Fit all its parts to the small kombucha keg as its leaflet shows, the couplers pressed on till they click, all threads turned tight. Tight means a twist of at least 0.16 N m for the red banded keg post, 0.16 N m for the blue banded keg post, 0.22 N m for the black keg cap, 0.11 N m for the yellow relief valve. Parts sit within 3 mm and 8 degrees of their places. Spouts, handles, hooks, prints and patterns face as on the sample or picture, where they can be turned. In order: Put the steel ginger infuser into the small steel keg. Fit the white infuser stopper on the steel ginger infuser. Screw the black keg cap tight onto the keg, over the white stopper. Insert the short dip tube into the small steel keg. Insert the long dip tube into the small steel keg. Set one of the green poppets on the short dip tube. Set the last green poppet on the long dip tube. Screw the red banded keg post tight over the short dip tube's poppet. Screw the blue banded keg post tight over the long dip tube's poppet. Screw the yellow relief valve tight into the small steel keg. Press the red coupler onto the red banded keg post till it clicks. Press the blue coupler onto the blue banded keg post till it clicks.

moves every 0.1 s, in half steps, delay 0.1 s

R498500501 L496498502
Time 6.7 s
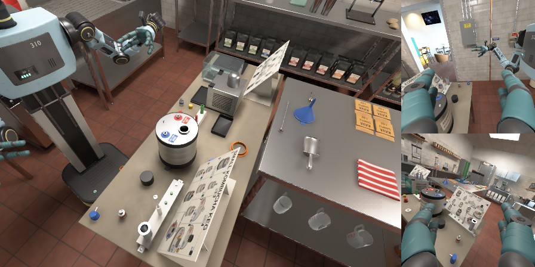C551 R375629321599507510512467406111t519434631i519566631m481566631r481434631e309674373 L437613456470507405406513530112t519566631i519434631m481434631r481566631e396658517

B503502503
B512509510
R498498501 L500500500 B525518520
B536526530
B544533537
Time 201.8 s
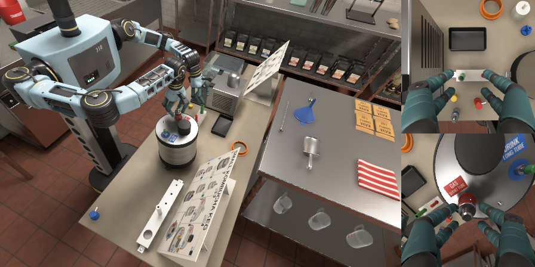C551 R482665417499600500418499443036t518474631i519526631m481526631r481474631e430612361 L514682461531594485457500410050t519533631i519468631m481468631r481532631e457645533

R497500499
R497498499500500500500
Rt500504500i500495500m500495500r500505500
R496498500499502498500
R497498499500504500500t500504500r500505500
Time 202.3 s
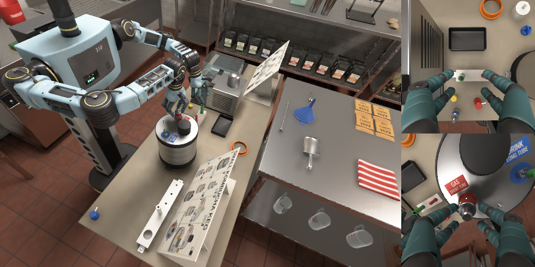C551 R482665417499600500420500440032t518476631i519524631m481524631r481476631e430612360 L514682461531594485457500410050t519533631i519468631m481468631r481532631e457645533

R497500499500506500500t500504500i500495500m500495500r500505500
R498500501500508500500t500504499i500494498m500494498r500506498
R498500501500514500500t500516494i500477490m500477490r500523490
R501498502500528500500t500527487i500462477m500463477r500537477
R507498501500564500500t500532482i500456468m500461470r500539470
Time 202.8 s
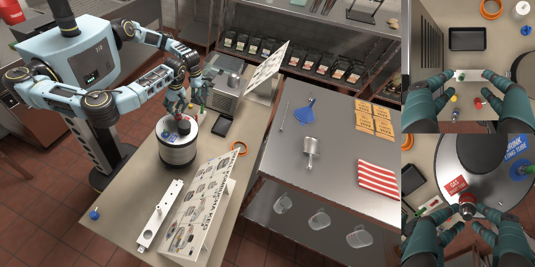C551 R482665417499600500416499446023t518480630i519519630m481509627r481491627e430612361 L514682461531594485457500410050t519533631i519468631m481468631r481532631e457645533

R512498503498604501500i500457470m500472479r500528479
R518498501497632499500t501529486i500459473m500474482r500526482e507498519
R519496498497642499500t501528487i500459474m500475483r500525483e505494520
R521496493497644499500t501530485i500456470m500472480r500528480e504494514
R518496487499646498500t500530484i500456469m500471478r500529478e502498510
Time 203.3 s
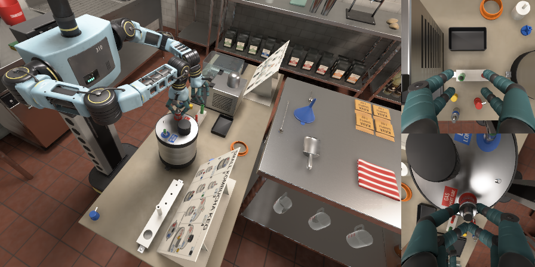C551 R486665418499600500403499523021t519481630i519519630m481505625r481495625e431612364 L514682461531594485457500410050t519533631i519468631m481468631r481532631e457645533

R516498482499646498500t500528485i500457471m500473480r500527480e503500505
R512498479497646499500t500526487i500459474m500475482r500525482e501500502
R509498476498646501500t500525488i500461476m500477484r500524484e499500498
R503498474498646501500t500524489i500462477m500478485r500523485e498500492
R499498474498646501500i500462478m500479486r500522486e496500486
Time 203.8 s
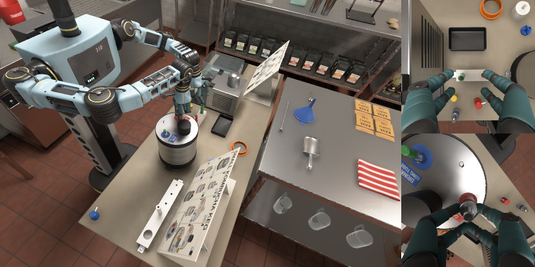C551 R489665415499600500475499597021t519482629i519519630m481505626r481495626e431612364 L514682461531594485457500410050t519533631i519468631m481468631r481532631e457645533

R495498474497644499500t500523490i500463479m500479487r500521486e494500483
R488498475498644501500i500464480m500480487r500521487e495500480
R485498476498644501500t500522490r500520487e492500477
R482498480498646501500t500522491i500465481m500481488r500519488e492500477
R477498484498646501500t500521491i500466482m500482489r500519489e493500479
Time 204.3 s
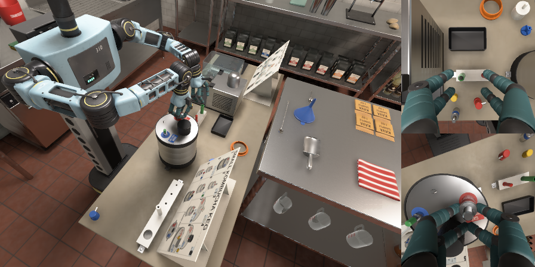C551 R488665410499600501573500568021t519481630i519519630m481505626r481495626e430612360 L514682461531594485457500410050t519533631i519468631m481468631r481532631e457645533

R474498488498646501500r500518489
R474498492498646501500
R475498498498646501500t500520492i500468483m500483490r500517490
R475498503498646501500i500468484m500484491e496500491
R477498506500644500500e500496496
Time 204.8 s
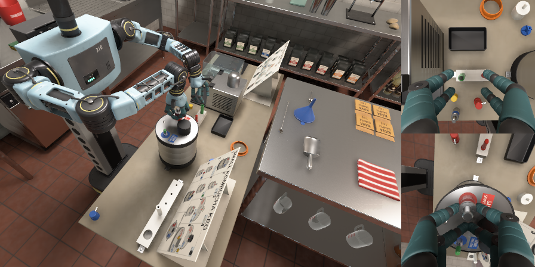C551 R483665409500600500594500467022t519481630i519519630m481505626r481495626e428613356 L514682461531594485457500410050t519533631i519468631m481468631r481532631e457645533

R479498512500644500500i500469485r500516491
R483498515500646500500t500520492i500470485m500485491r500515491
R486498517500646500500t500519492i500471486m500486492r500514492
R491498519500646500500t500519493i500472487m500487493e508502516
R496498520498638501500t500518493r500513493e506498517
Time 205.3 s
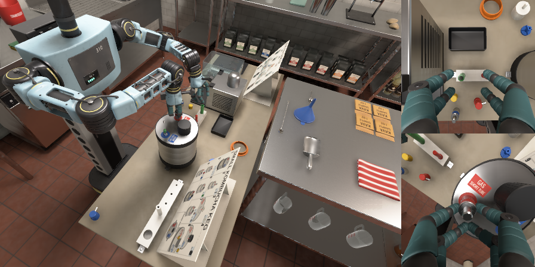C551 R480665413500600500516500401022t519480630i519518630m481505626r481494626e428613355 L514682461531594485457500410050t519533631i519468631m481468631r481532631e457645533

R498498514500598500500i500473487
R498498505500552500500
hold
Rt500515495i500477491m500491496r500509496
Rt500517494i500475489m500490494r500511494
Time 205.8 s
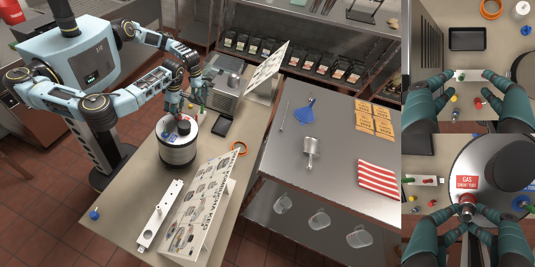C551 R480665415499600500462500407022t518480630i519518630m481505626r481494626e429613358 L514682461531594485457500410050t519533631i519468631m481468631r481532631e457645533

Rt500513495i500480492m500491495r500509495
R497498497500498500500t500505499i500493498m500497499r500503499
R498498496500494500500t500499500i500501500m500501500r500499500
R504498494500488500500t500497500i500503500m500503500r500497500
R509500491500474500500t500496500i500505500m500505500r500495500
R513500490500436500500t500494500i500507500m500513503r500487503
R513500490502396499500i500505500m500515503r500486503
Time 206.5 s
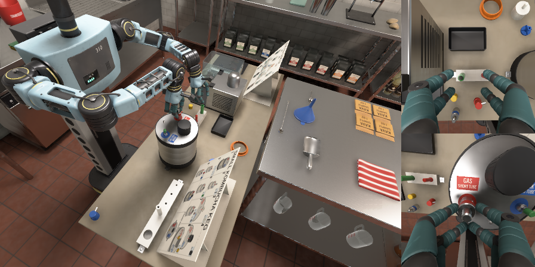C551 R481665414499600500469500405028t518476631i519521631m481508627r481491627e429613358 L514682461531594485457500410050t519533631i519468631m481468631r481532631e457645533

R513498494502368499500t500499500m500513503r500487503e503494507
R512498497502358499500m500509502r500491502
R506498499502354499500
R502498499502354499500m500503501
R497500499502354499500
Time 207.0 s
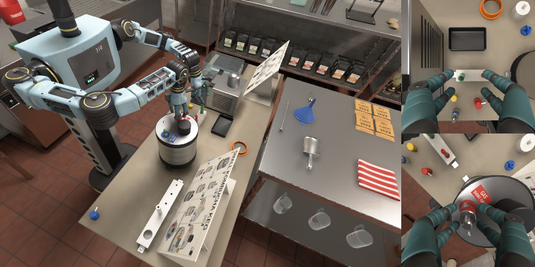C551 R484665413499600500555501416036t518473631i519526631m481524630r481476631e430613360 L514682461531594485457500410050t519533631i519468631m481468631r481532631e457645533

R497500499502354499500e501496502
R497500499502354499500m500501500r500499500
R497498499502354499500
R497498499502354499500
R497498499502354499500e500498500
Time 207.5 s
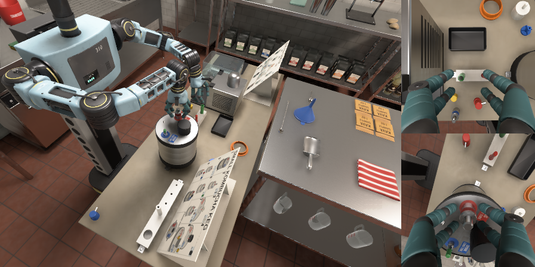C551 R485665413499600500600501509036t518474631i519526631m481526631r481474631e430613360 L514682461531594485457500410050t519533631i519468631m481468631r481532631e457645533

R497498499502354499500
R497498499502354499500
R497498499500354500500
R497500499500354500500e502498504
R497500499502354499500
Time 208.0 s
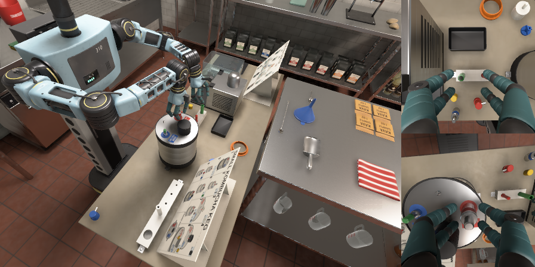C551 R485665413499600500538500592036t518474631i519526631m481526631r481474631e430613360 L514682461531594485457500410050t519533631i519468631m481468631r481532631e457645533

R497498499502354499500
R496498500502354499500
R495498498502354499500e500500500
R496500500502354499500
R497500499501354497500
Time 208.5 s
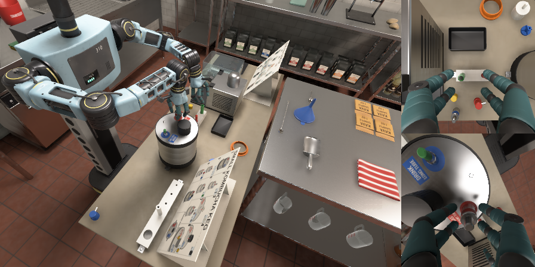C551 R485665413499600500436499577036t518474631i519526631m481526631r481474631e430613360 L514682461531594485457500410050t519533631i519468631m481468631r481532631e457645533

R495498509501354497500e503496507
R492498517501354497500e505494511
R485498520500354500500e502494510
R478498519500362500500e502500504
R481498511500402500500e500502500
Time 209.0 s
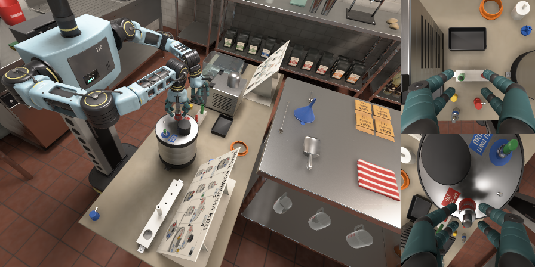C551 R484665416500600500402500480036t518474631i519526631m481526631r481474631e430612361 L514682461531594485457500410050t519533631i519468631m481468631r481532631e457645533

Re499502498
hold
hold
R497500499500500500500
hold
hold
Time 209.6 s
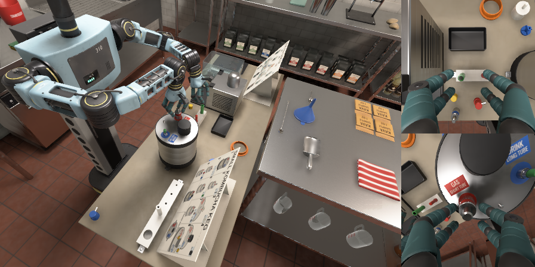C551 R482665417499600500420499441036t518474631i519526631m481526631r481474631e430612361 L514682461531594485457500410050t519533631i519468631m481468631r481532631e457645533

R496498500500502500500t500505500i500496500m500496500r500504500
R497498499500504500500
R497498499500506500500i500496500m500496500r500504500
R497500499502508499500t500504500i500496500m500496500r500504500
R498500501502514499500t500504500i500496500m500496500r500504500
R500500500500526500500t500501500i500500501m500499500r500501500
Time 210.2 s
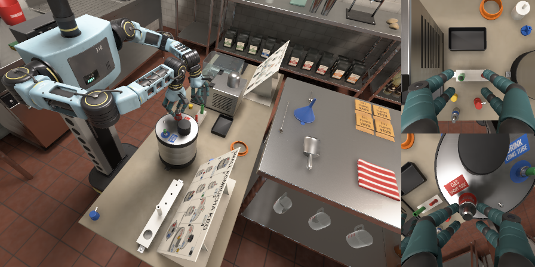C551 R482665417499600500418499443027t518478631i519522631m481522631r481478631e430612361 L514682461531594485457500410050t519533631i519468631m481468631r481532631e457645533

R507498501500564500500t500511496i500484494m500484494r500516494
R512498503498604501500t500525488i500464480m500465480r500535480
R518500501498632501500t500536478i500452462m500454463r500546463e507498521
R519498498497642499500t501533481i500455466m500468474r500532474e504492518
R519498493497646499500t501531483i500456469m500472479r500528479
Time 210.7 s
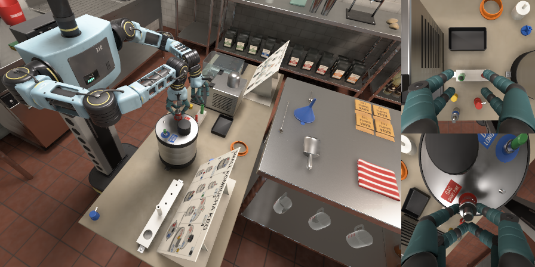C551 R484665418499600500400499491021t518481630i519519630m481505625r481495625e431613363 L514682461531594485457500410050t519533631i519468631m481468631r481532631e457645533

R516498488499646498500t501529485i500457472m500474482r500526482
R515498484500646500500t500528486i500458473m500475483r500525483
R512498479497644499500t500527487i500460475m500476484r500524484e501498502
R509498476497646499500t500526488i500461476m500477485r500523485e499498498
R503498474497646499500t500525489i500462478m500478486r500522486e498496492
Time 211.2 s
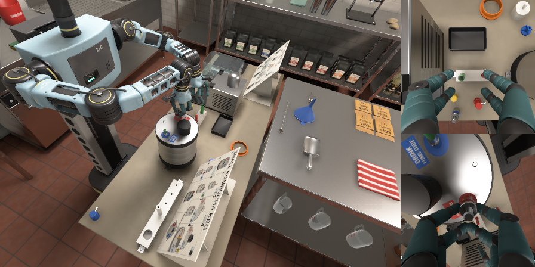C551 R488666416499600501445499584021t519482630i519519630m481505625r481495625e431613364 L514682461531594485457500410050t519533631i519468631m481468631r481532631e457645533

R499498474498646501500t500524489i500463479m500480487r500520487e496498486
R495498474498644501500t500523490i500465481m500481488r500519488
R488498475498644501500t500521491i500467483m500483490r500517490
R485498476497644499500t500519492i500469484m500485491r500515491
R482498480498646501500t500519493i500470486m500486493r500514493e491500476
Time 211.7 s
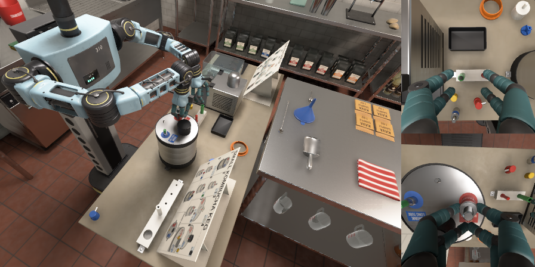C551 R489666411499600500548500588021t519482630i519519630m481505626r481495626e430613361 L514682461531594485457500410050t519533631i519468631m481468631r481532631e457645533

R477498484498646501500t500518493i500471486m500487493r500513493e493496479
R475498489498646501500i500472487m500488493r500512493
R474498492498644501500t500517494i500474488m500489494r500511494
R475498498498644501500t500515495i500476490m500491496r500509496
R475498503500646500500i500477490m500492496r500508496e498498490
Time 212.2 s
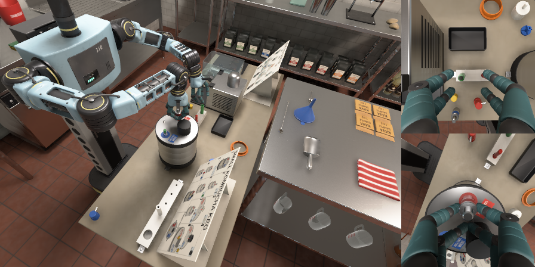C551 R485666409500600500600500499022t519481630i519519630m481505626r481494626e428613356 L514682461531594485457500410050t519533631i519468631m481468631r481532631e457645533

R477498508500646500500t500514495i500479491m500493497r500507497
R479498512500646500500t500513496i501481493m500495498r500505498
R483498515498646501500t500512496i501482493m500496498r500504498
R486498517498646501500i501483494m500497498r500503498
R491498519498646501500t500511497i501485495m500498499r500502499e508498516
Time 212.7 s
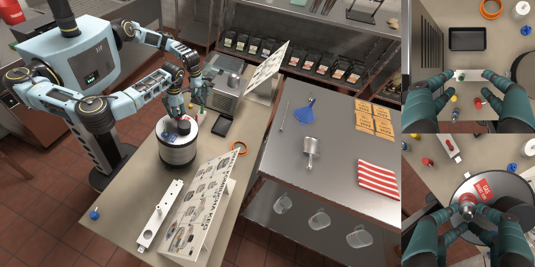C551 R481666411500600500547500412022t519480631i519519630m481506627r481494627e428613355 L514682461531594485457500410050t519533631i519468631m481468631r481532631e457645533

R496498520500638500500i501486495m500499499r500501499e505496515
R497498512500598500500i501485495m500498499r500502499
Ri501485495
R496500500500516500500
hold
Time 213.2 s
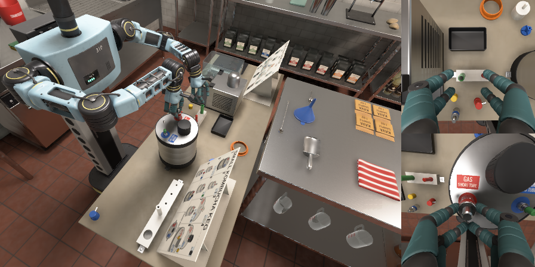C551 R480665415499600500464500407022t519479631i519518631m481507627r481493627e429613358 L514682461531594485457500410050t519533631i519468631m481468631r481532631e457645533

Ri501487495m500498499r500502499
Rt500508498i501490497m500499500r500501500
R497498497500496500500t500503499i500497499
R500498496500494500500t500499500i500501500m500501500r500499500
R504500494500486500500t500497500i500503500m500503500r500497500
R509500491500474500500t500495500i500505500m500505500r500495500
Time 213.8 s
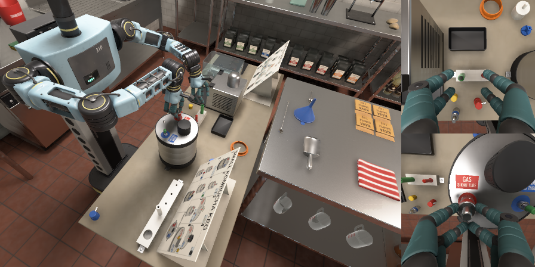C551 R480665415499600500464500407025t519478631i519519631m481507627r481493627e429613358 L514682461531594485457500410050t519533631i519468631m481468631r481532631e457645533

R513500490500436500500t500494499i500507500m500513502r500487502
R514498491502398499500t500496500i500505500m500514503r500486503
R513498494502370499500t500499500m500513503r500488503
R510498498502358499500t500502500r500492502e505494511
R505500497502356499500t500502500m500505501
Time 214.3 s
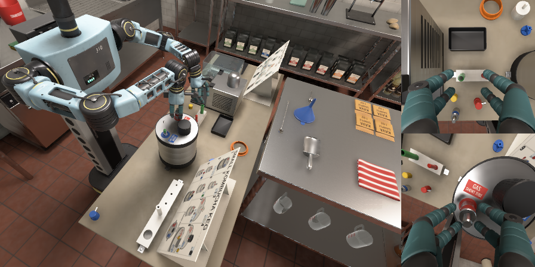C551 R484665413499600500525501403037t519472631i519526631m481522630r481478630e430614359 L514682461531594485457500410050t519533631i519468631m481468631r481532631e457645533

R502500499502354499500m500503501r500497501
R499498498502356499500
R497498499502354499500e501496502
R498498492502356499500
R502500486502354499500
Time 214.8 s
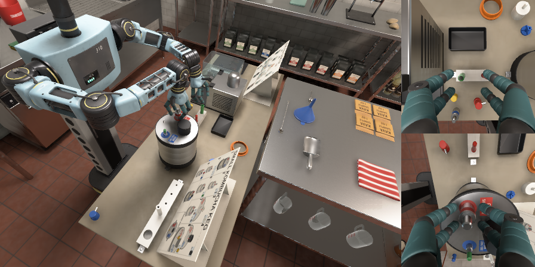C551 R485666413499600500594501465035t519474631i519526631m481526631r481475631e430613360 L514682461531594485457500410050t519533631i519468631m481468631r481532631e457645533

R509500481502356499500
R514500483502364499500
R512498488502404499500
R505498496500448500500
hold
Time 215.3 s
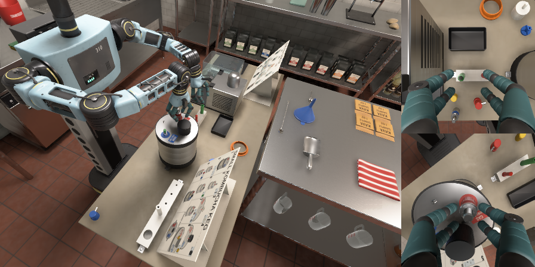C551 R487666410499600500580500560035t519474631i519526631m481526631r481474631e430614359 L514682461531594485457500410050t519533631i519468631m481468631r481532631e457645533

hold
hold
R498500496500502500500t500506500i500494500m500494500r500506500
R499500494500504500500t500512500i500488500m500488500r500511500e500494500
R499500494500508500500t500504500i500496500m500496500r500503500
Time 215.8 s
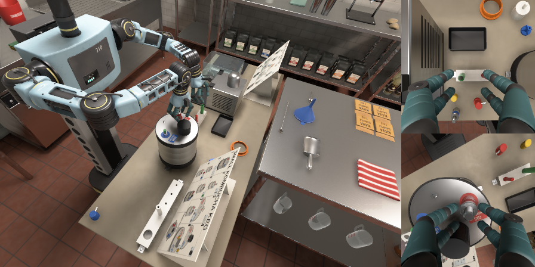C551 R487666410499600500575501566031t519477631i519524631m481524631r481477631e430613360 L514682461531594485457500410050t519533631i519468631m481468631r481532631e457645533

R498498496500510500500t500506497i500489496m500489496r500511496
R496498495499514498500t500515492i500473487m500476488r500524488
R494498496499526498500t500525486i500460476m500464477r500537477
R488498492500562500500t500525487i500461476m500470480r500530480
R482496491500600500500t500527487i500459475m500476484r500525484
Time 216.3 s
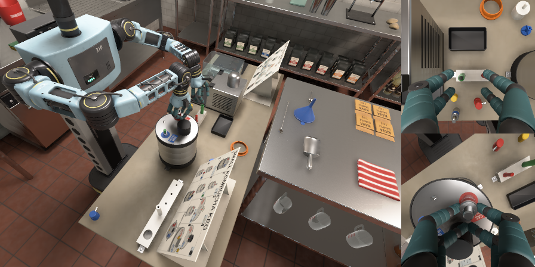C551 R487666410499600500582501557021t519482629i519520630m481505625r481495625e430613359 L514682461531594485457500410050t519533631i519468631m481468631r481532631e457645533

R477496493500628500500r500524484e494498483
R476496496500638500500e492498482
R476496500500642500500e493498485
R478496504500638500500e496502491
R480496505498614501500e498498496
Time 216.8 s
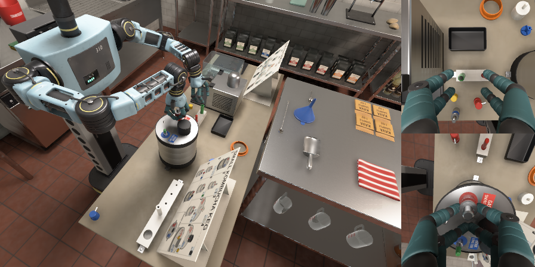C551 R483666409500600500594500467021t519482630i519519630m481505625r481495625e428613355 L514682461531594485457500410050t519533631i519468631m481468631r481532631e457645533

R486496504500588500500
R491498504500568500500
R491498504500560500500
R493496503500558500500
R493496503500556500500
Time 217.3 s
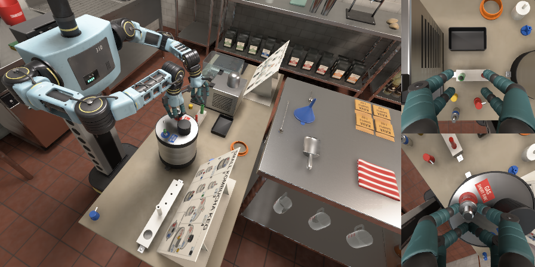C551 R481666411499600500558500419021t519482630i519519630m481505625r481495625e428613355 L514682461531594485457500410050t519533631i519468631m481468631r481532631e457645533

R494496505500556500500
R494498505500558500500
R494498505500558500500
R495498504500556500500e503494505
R495498504500546500500
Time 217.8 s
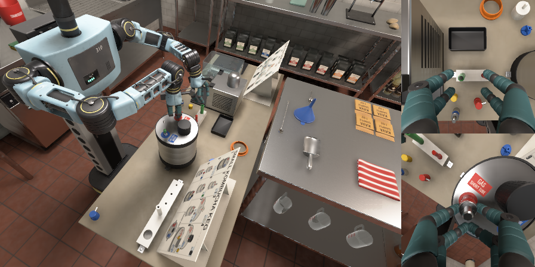C551 R480666413499600500520500402021t518481630i519519630m481505625r481495625e428614356 L514682461531594485457500410050t519533631i519468631m481468631r481532631e457645533

R496496502500534500500
R496496500499526498500
R497498497500500500500
hold
hold
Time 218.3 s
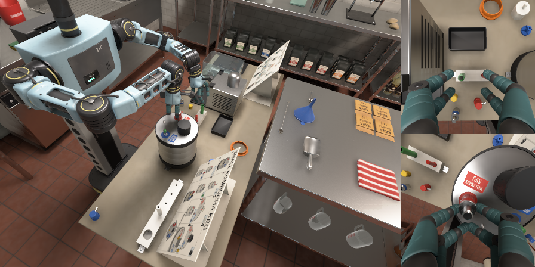C551 R480666413499600500504500400021t517481630i519519630m481505625r481495625e428613356 L514682461531594485457500410050t519533631i519468631m481468631r481532631e457645533

hold
hold
Rt501526488i499462477r500523485 L496500500498496501500t500499499i500501500m500501500r500499500
Rt501513496i500480492m500488494r500512494 L485508509494474507500t500495499i500505500m500505500r500495500
R497500499t500499500i500501500m500501500r500499500 L470518521488446517500t500495500
Rt500498500i500502500m500502500r500498500 L454524534482418524500t500499500i500501500m500501500r500499500
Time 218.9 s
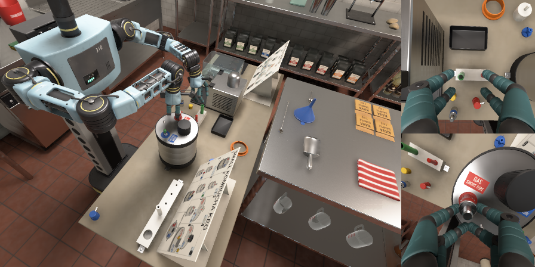C551 R480666413499600500506500400022t518481630i519519630m481506626r481495626e428613356 L513683462530594486464497407045t519531631i519470631m481470631r481530631e456645533

R497500499t500496500i500504500m500504500r500496500 L443526544480400529500t500490498i500516496m500516496r500484496e463510524
R497498499t500491500i500509500m500514502r500486502 L437526549482390528500t500499500i500501500m500501500r500499500e457514522
R497492499t501490500i500510500m500517503r500483503 L435526550485386529500t500487497i500518495m500518495r500482495
R497472499t501494500i500506500m500516504r500483504 L435526550487384528500t500503501i500494502m500494502r500506502
R495452498t501499500m500511503r500488503 L435526550488384527500e447524514
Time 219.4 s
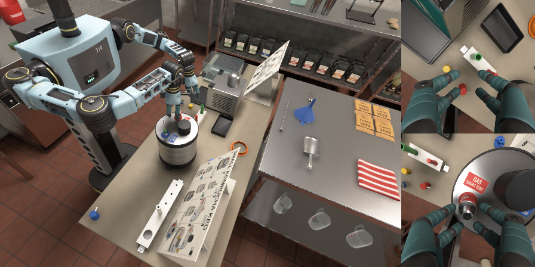C551 R480665413499600500506500400041t518470630i519528631m481519628r481481628e428613356 L501689471519598491539484409025t519522629i519481629m481481629r481519629e448647538

R490434493m500507502 L437530549492382526500
R479434483r500496501 L438536546496382524500i500495501
R456456457t500501501 L442546542499382522500e449530499
R428490430500498500500 L451554536503386521500e458522500
R411520407500490500500m500501500 L465554525504406518500
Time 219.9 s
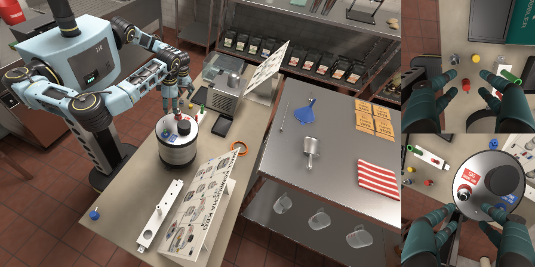C551 R474654408500600500506500400042t519471631i519529631m481528631r481472631e425609349 L487698483505600497598494481038t519527631i519473631m481473631r481527631e434654541

R405538399501480502500r500499500 L480548514505430511500
R405546399501466502500e414524399 L489534505503460507500
R407550400499454503500e404522408 L495520503503480503500
R409552399498446501500e398520417
R411554398498444501500e388520424
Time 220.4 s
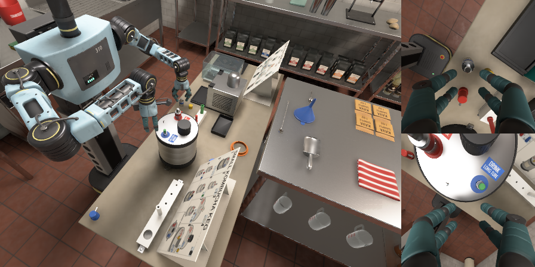C551 R457662388500600501526501403042t519471631i519529631m481529631r481471631e410613331 L485706484500600500599500514039t519527631i519473631m481473631r481527631e431657539

R412556395501444502500
R412556395501442502500
R415556394501442502500
R415556394498442501500
R419556392498444501500
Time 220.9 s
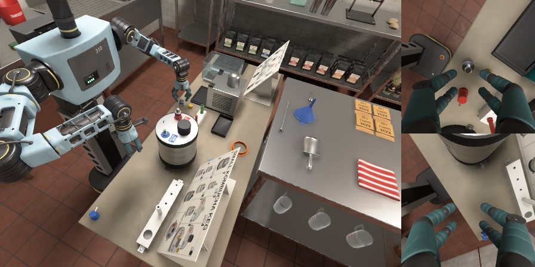C551 R439674366500600501564501423042t519471631i519529631m481529631r481471631e383617316 L484706484500600500599500514039t519527631i519473631m481473631r481527631e431657539

R420554394498444501500
R424554392498444501500
R425554391498442501500
R427556390498442501500
R429556390500442500500
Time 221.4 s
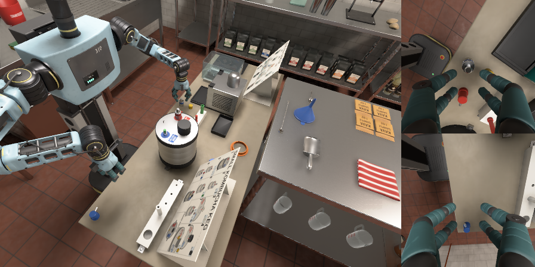C551 R422686343500600501590500456042t519471631i519529631m481529631r481471631e355617315 L484705484500600500599500514039t519527631i519473631m481473631r481527631e431657539

R432558391499444498500
R433560390499444498500
R439566392497446499500
R444570398497452499500
R459570422498466501500
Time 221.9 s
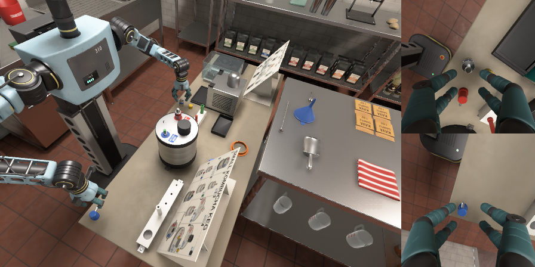C551 R408699319501600501600500495042t519471631i519529631m481529631r481471631e338615319 L484705484500600500599500514039t519527631i519473631m481473631r481527631e431657539

R474564453
R488546479498494501500
R495526494
hold
hold
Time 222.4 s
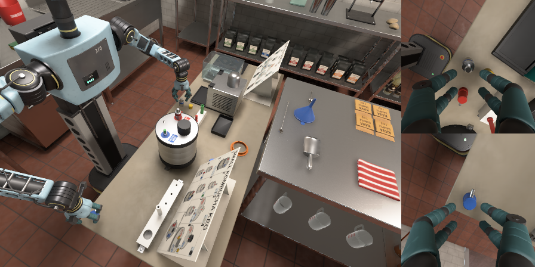C551 R404710310500600500600500506042t519471631i519529631m481529631r481471631e339616319 L484705484500600501599500514039t519527631i519473631m481473631r481527631e432657539

hold
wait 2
R502500504 L501500502
R503498505 L502500504
hold
hold
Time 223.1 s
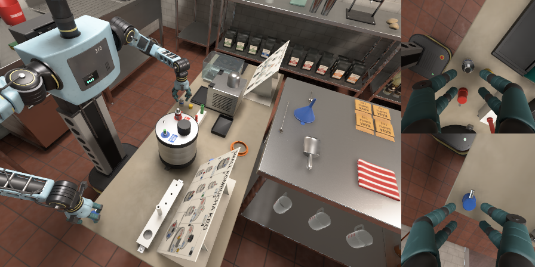C551 R404711310500600500600500506042t519471631i519529631m481529631r481471631e339616319 L485706485500600501599500514039t519527631i519473631m481473631r481527631e432657539

hold
L498516501
L497534499
L497548499498500501500
L499548498
L500542500
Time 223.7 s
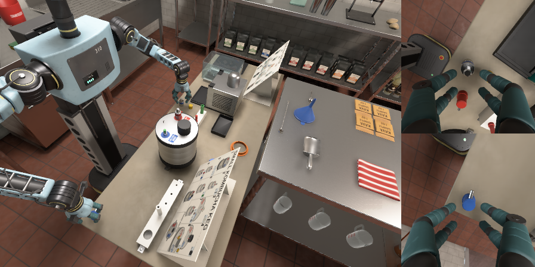C551 R405710311500600500600500506042t519471631i519529631m481529631r481471631e339616319 L485710484500600500599500514039t519527631i519473631m481473631r481527631e431658539

L498534501
R498500501 L498522501
hold
hold
hold
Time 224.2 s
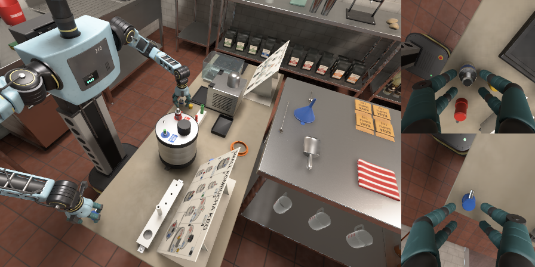C551 R404711311500600500600500506042t519471631i519529631m481529631r481471631e339616319 L485717484500600500599500514039t519527631i519473631m481473631r481527631e430659538

Lt500495500i500506500m500506500r500494500
Lt500489500i500512500m500512500r500488500
Lt500489500i500512500m500512500r500488500
Lt500499500i500503499m500503499r500497499
Lt500497498i500508497m500506497r500494497
Lt500491496i500516493m500512494r500488494
